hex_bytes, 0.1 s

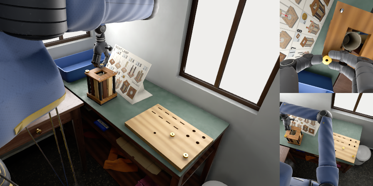R -229 649 1268, 0 100 0, -48 0 -88, 13, tips 0 -20 159, 15 15 159, -15 16 160. Camera 1611, 3 56 83, 100 -5 0

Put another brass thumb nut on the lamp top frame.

8018008008147EB99BFFB800800800800800800800800800
